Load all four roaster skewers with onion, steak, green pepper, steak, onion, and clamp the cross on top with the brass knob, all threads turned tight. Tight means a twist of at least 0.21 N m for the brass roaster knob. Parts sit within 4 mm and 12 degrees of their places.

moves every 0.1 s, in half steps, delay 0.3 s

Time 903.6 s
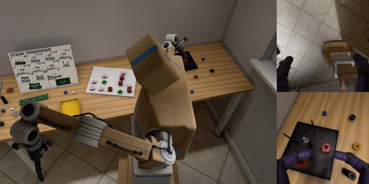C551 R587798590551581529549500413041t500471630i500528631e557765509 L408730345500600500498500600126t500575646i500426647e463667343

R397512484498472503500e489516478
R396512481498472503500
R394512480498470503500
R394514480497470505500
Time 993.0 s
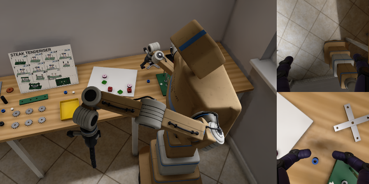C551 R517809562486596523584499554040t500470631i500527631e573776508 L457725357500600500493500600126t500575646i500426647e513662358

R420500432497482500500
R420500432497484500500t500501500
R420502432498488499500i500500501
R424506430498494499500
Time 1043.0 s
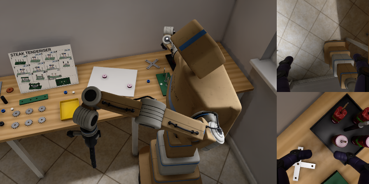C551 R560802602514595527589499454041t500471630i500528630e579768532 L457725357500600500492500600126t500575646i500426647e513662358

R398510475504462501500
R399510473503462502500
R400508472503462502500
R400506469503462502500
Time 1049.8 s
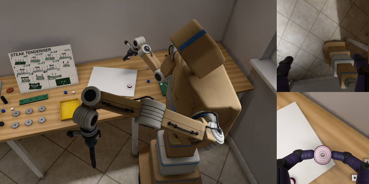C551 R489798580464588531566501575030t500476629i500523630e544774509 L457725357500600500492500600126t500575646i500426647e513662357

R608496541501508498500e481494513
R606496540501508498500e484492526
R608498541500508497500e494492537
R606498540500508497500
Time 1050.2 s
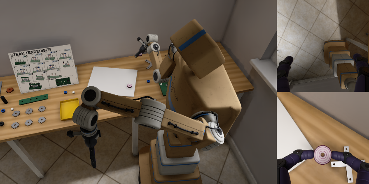C551 R512798589465588533570501571030t500476629i500523630e539773509 L457725357500600500492500600126t500575646i500426647e513662358

R608498541501508498500
R606496540501508498500
R609496540500508497500
R605498539500508497500
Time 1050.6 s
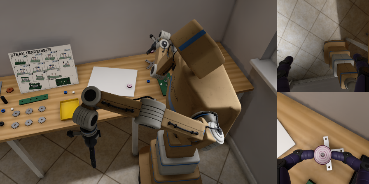C551 R531798597467588534573501568030t500476629i500523630e537771515 L457725357500600500493500600126t500575646i500426647e513662358

R606500540501508498500
R607500538501508498500
R607500538500508497500
R603500538500508497500
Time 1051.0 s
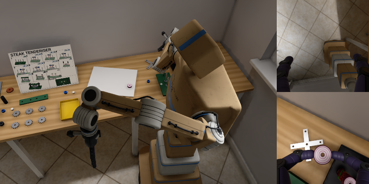C551 R557799607469588536577501563030t500476629i500523630e544767532 L457725357500600500492500600126t500575646i500426647e513662358

R597500536501508498500
R578500528501506498500
R558498518501506498500
R533498508
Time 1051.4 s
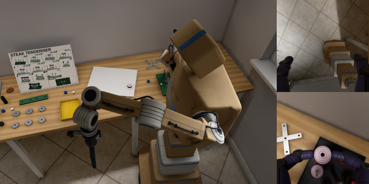C551 R579800616471588538581501559030t500476629i500523630e557762543 L458725357500600500492500600126t500575646i500426647e513662358

hold
hold
hold
hold
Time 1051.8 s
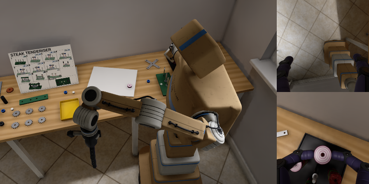C551 R589800620473588539582500557030t500476629i500523630e562760546 L458725357500600500492500600126t500575646i500426647e513663358

hold
hold
R501498498
hold
hold
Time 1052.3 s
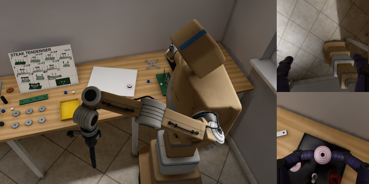C551 R589800620473588539582500557030t500476629i500523630e562760546 L457725357500600500492500600126t500575646i500426647e513662358

R504500501
R507502505
R507506505
R504512501500500500500
R502518497
R502522497
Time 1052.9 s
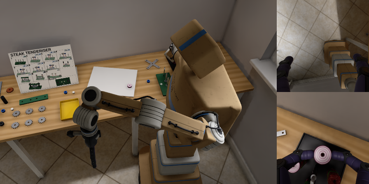C551 R590801621473588539582500557030t500476629i500523630e562760547 L457725357500600500492500600126t500575646i500426647e513662358

R501534498
R501544498
R502540497
R502528497t500504499i500494498
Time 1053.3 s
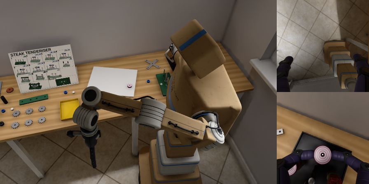C551 R590807621473588539582500557030t500476629i500523630e562760546 L457725357500600500492500600126t500575646i500426647e513662358

R504514498t500502499i500498499
Rt500499500i500501500
Rt500497500i500503500
Rt500496500i500504500
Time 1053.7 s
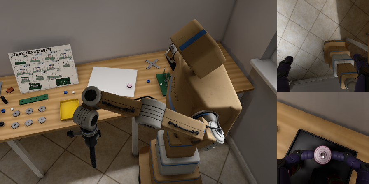C551 R590814620473588539582500557031t500476630i500523630e563761546 L457725357500600500493500600126t500575646i500426647e513662358

Ri500503500
hold
Ri500501500
hold
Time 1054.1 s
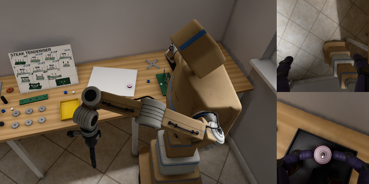C551 R590814621473588539582500557039t500472630i500527630e563761546 L457725357500600500492500600126t500575646i500426647e513662358

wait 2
R501474498
R500448497
R492426494
R479418488499504502500
R449444472497508500500
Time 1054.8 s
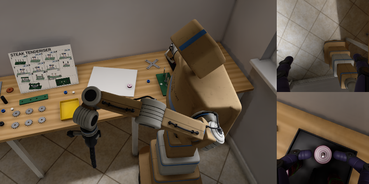C551 R590811620473588539582500557040t500471630i500528630e562761546 L457725357500600500492500600126t500575646i500426647e513662358

R419480458497512498500
R403500450496512499500
R403508447497510500500
R404514442e457530419
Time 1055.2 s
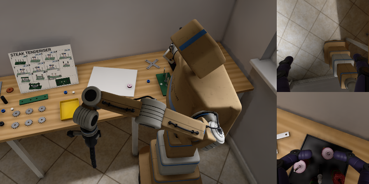C551 R582798616476589539585499553040t500471630i500528630e555765539 L458725357500600500492500600126t500575646i500426647e513663358

R409516441497502500500e467524421
R409520439e481522419
R413524439497500500500
R413522437497498500500
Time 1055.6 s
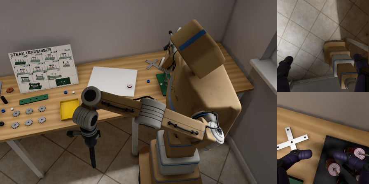C551 R563800606480590539588499547040t500471630i500528630e549771526 L457725357500600500493500600126t500575646i500426647e513662358

R414520435497496500500
R416516432497494500500
R419512431497494500500
R418508426496492502500
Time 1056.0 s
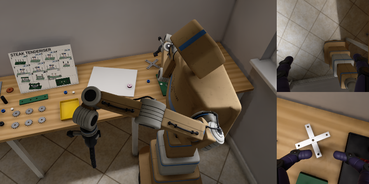C551 R544805593481591537588499547040t500471630i500528630e549776509 L457725357500600500492500600126t500575646i500426647e513662358

R420504422496492502500
R421502421496492499500
R424500420496492499500
R425502418
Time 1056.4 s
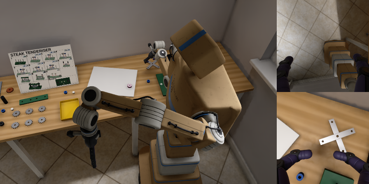C551 R525808578481592535586499550040t500471630i500528630e560777499 L457725357500600500492500600126t500575646i500426647e513662358

R426504417496496502500e512494545
R429506414496498499500e491496548
R431510413496500499500e474494550
R438522418496502499500e465494544
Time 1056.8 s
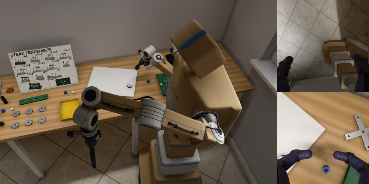C551 R506809559480593532584499554040t500471630i500528630e574776508 L457725357500600500492500600126t500575646i500426647e513662358

R447532429496502499500e459496530
R464540450496502499500
R484540474
R495526489
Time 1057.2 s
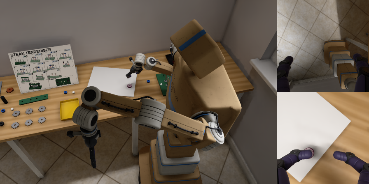C551 R492814540482593531585499553040t500471630i500528630e567774519 L457725357500600500493500600126t500575646i500426647e513662358

R501508498499500502500
hold
hold
hold
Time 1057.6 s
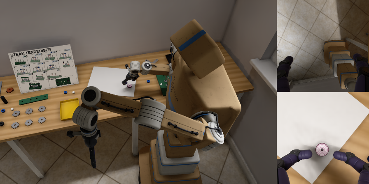C551 R488821535482594529585500553040t500471630i500528630e566774521 L457725357500600500493500600126t500575646i500426647e513662357

hold
hold
R500496500
hold
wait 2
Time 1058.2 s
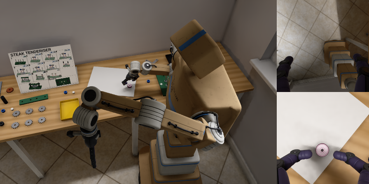C551 R488821536482594529585500552040t500471630i500528630e566774520 L457725357500600500492500600126t500575646i500426647e513662357

R501512498
R500528500
R502538501
R503538500
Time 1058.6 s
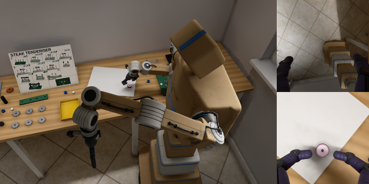C551 R487822536482594529585500552040t500471630i500528630e566774520 L457725357500600500493500600126t500575646i500426647e513662357

R503532500
R503520500
R501508498
hold
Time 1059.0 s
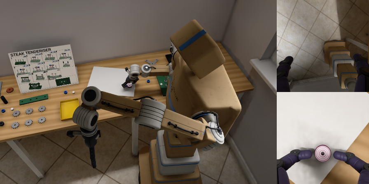C551 R487830536482594529585500552040t500471630i500528630e566774522 L457725357500600500493500600126t500575646i500426647e513662357

hold
R503496500t500506500i500495500
hold
Ri500495500
Rt500498500i500499500
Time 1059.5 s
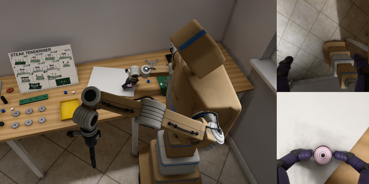C551 R487832536482594529585500552040t500472630i500528630e566774522 L457725357500600500492500600126t500575646i500426647e513662357

Rt500500499i500496498
R501498498t500503498i500492497
Rt500505498i500492497
Rt500506498i500491497
Rt500506498
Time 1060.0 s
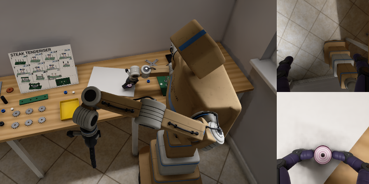C551 R487832536482594529585500552032t500475630i500524630e566774522 L457725357500600500492500600126t500575646i500426647e513662357

Rt500506498
hold
R503494500
R503474500
R503452500
R504426501
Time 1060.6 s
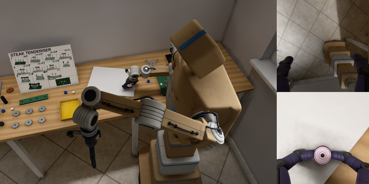C551 R487832536482594529585500552030t500476629i500522630e566774522 L457725357500600500493500600126t500575646i500426647e513662358

R511412505
R531420526500498500500
R553440549500496500500e527504479
R570462564501496498500e537504468
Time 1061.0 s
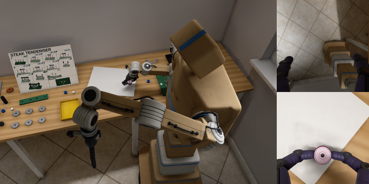C551 R488820536482594529585501553030t500476629i500522630e566774520 L457725357500600500492500600126t500575646i500426647e513662358

R577480571
R580490571
R584492571
R586492570503504500500
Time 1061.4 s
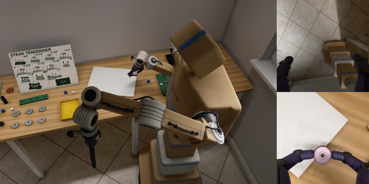C551 R501809549481594528584501555030t500476629i500522630e573776510 L458725357500600500493500600126t500575646i500426647e513662357

R588492569503508500500
R588492566503508500500
R591494566502508497500
R593492562502510497500
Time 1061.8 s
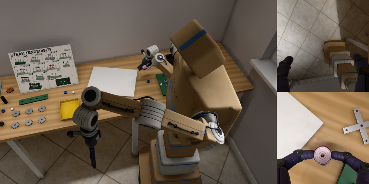C551 R517808562481594528584501554030t500476629i500522630e572777500 L457725357500600500492500600126t500575646i500426647e513662358

R594488561501510498500
R595486559501508498500
R595486556502506497500
R595484552
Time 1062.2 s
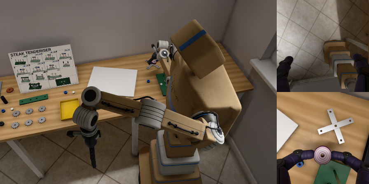C551 R539806577482594529588502548030t500476629i500522630e561777500 L457725357500600500493500600126t500575646i500426647e513662358

R598482552501504498500
R599480550
R597482546
R601484544500498497500
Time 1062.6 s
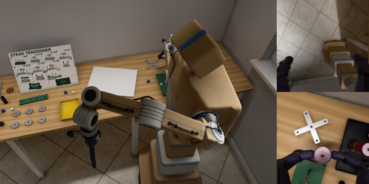C551 R556804588483594530589501546030t500476629i500522630e559777508 L457725357500600500493500600126t500575646i500426647e513662358

R602486542500496497500
R602490539501494498500
R601492537501492498500
R601494534501490498500
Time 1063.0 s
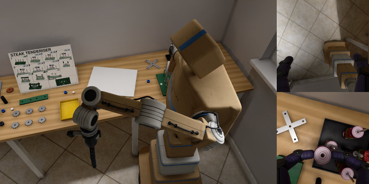C551 R580800599483594530588501547030t500476629i500522630e563772527 L457725357500600500492500600126t500575646i500426647e513662358

R593498531500488497500
R575498525500490497500
R555498519501492498500
R530498509
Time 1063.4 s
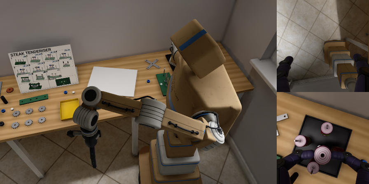C551 R601800607480594528584501553030t500476629i500522630e572763541 L458725357500600500492500600126t500575646i500426647e513662358

hold
hold
R501498498501500498500
hold
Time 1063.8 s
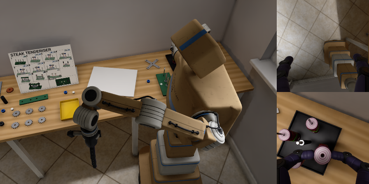C551 R608800610480594528582501557030t500476629i500522630e576760545 L458725357500600500492500600126t500575646i500426647e513663358

hold
R504502498
R504508498
R501512498
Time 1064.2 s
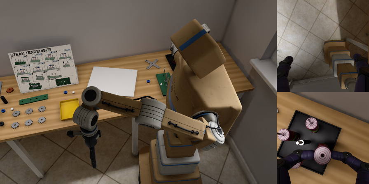C551 R608800610480594528582500557030t500476629i500522630e576760545 L457725357500600500493500600126t500575646i500426647e513662358

R501516498
R501524498
R501536498
R501544498
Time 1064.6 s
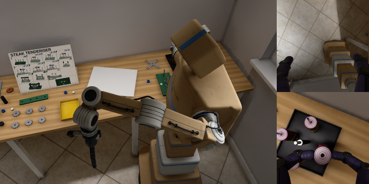C551 R608803610480594528582500557030t500476629i500522630e575760544 L457725357500600500492500600126t500575646i500426647e513662358

R501538498
R502526497t500504498i500494498
R504514498t500501500i500498500
Rt500499500i500501500
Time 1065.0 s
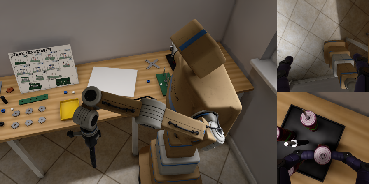C551 R608811610480594528582500557030t500476629i500522630e574760544 L458725357500600500492500600126t500575646i500426647e513662358

Rt500497500i500503500
Rt500496500i500504499
hold
Ri500502500
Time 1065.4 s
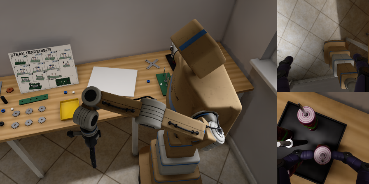C551 R608814610480594528582500557032t500475630i500524630e574761544 L457725357500600500492500600126t500575646i500426647e513662358

Ri500502501
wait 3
R501492498 L504494498
R501478498e500482500 L504480498e499484502
R501464498e500464500 L504464498e500466500
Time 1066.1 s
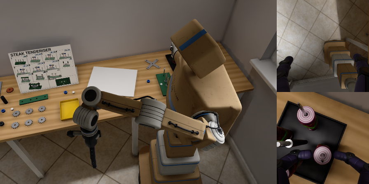C551 R608814610480594528582500557040t500471630i500528630e574761544 L457725357500600500492500600126t500575646i500426647e513662358

R503452500e502456501 L504454498e500456503
R502450497e502456501 L504452498e501458506
R502456497e500456500 L504456498e498460503
R501470498e500464500 L502470497e498468499
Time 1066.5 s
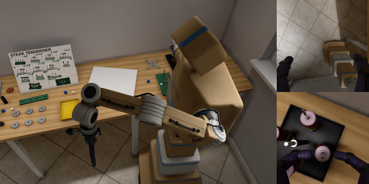C551 R608809610480594528582500557040t500471630i500528630e574757544 L458720357500600500492500600126t500575646i500426647e513659358

R501488498 Le498488499
L504496498
hold
hold
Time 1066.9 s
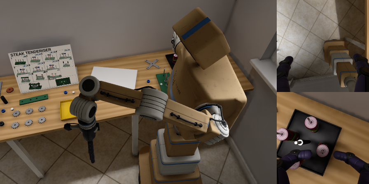C551 R608802610480594528582500557040t500471630i500528630e574747544 L458713357500600500492500600126t500575646i500426647e513649357

L504498498
R500492497500502500500t500498500i500502500
R490478490498506499500
R474470482497512498500i500502500
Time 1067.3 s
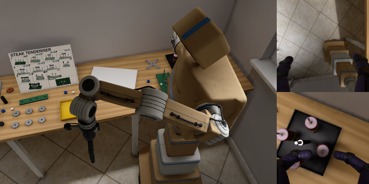C551 R608802610480594528582500557040t500471630i500528630e574748544 L458712357500600500492500600126t500575646i500426647e513650358

R452482471492522497500
R431496462491530496500
R416502456490532498500
R409502459488530496500
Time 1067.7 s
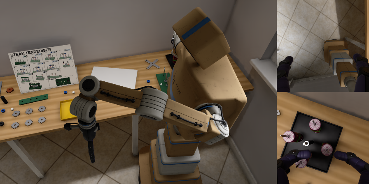C551 R602798606485595527588500548044t500469630i500530630e570752539 L458713357500600500492500600126t500575646i500426647e513650358

R403502461487526498500
R401500467486520500500
R397498477486512500500
R397502487486506500500
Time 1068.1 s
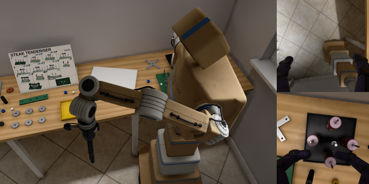C551 R585798598494597523596499529045t500469630i500530630e569759527 L457713357500600500493500600126t500575646i500426647e513650358

R396512496486506500500
R400522503486506500500
R404534511488508499500
R409544515488510499500
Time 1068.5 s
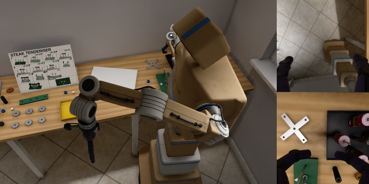C551 R562799594498599513598499521045t500469630i500530630e571759524 L458712357500600500492500600126t500575646i500426647e513649358

R421552515490510500500
R435556516493508500500
R459552510497504500500
R481542503499502502500
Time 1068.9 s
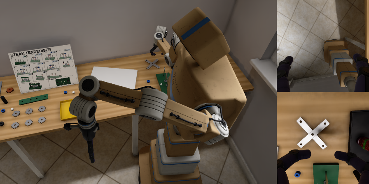C551 R541809597500600503599500514045t500469630i500530630e560757532 L457712357500600500493500600126t500575646i500426647e513649358

R496520499
hold
R502498497
hold
